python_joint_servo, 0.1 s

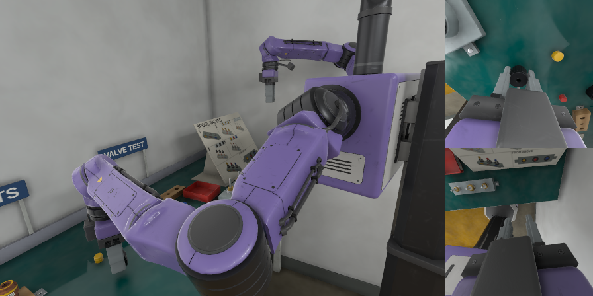R joints 138 43 66 100 -16 -117 67, 460 -180 348, 0 0 -100, 39 -92 0, 31. L joints 147 116 34 103 -74 -114 111, 365 556 42, 0 0 -100, 97 -26 0, 36. Torso joints 711. Base. Camera -121 651 419, 71 -65 -27, -68 -73 -5
right.servo_j([2.409, 0.751, 1.147, 1.750, -0.286, -2.035, 1.177])
right.gripper.move(0.031)
left.servo_j([2.566, 2.017, 0.600, 1.796, -1.283, -1.990, 1.930])
left.gripper.move(0.036)
torso.move(0.711)
base.move(0.000, 0.000, 0.000)

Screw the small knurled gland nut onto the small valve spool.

right.servo_j([2.408, 0.753, 1.147, 1.752, -0.288, -2.033, 1.177])
left.servo_j([2.538, 1.964, 0.581, 1.969, -1.227, -2.005, 2.131])
left.gripper.move(0.026)
torso.move(0.712)
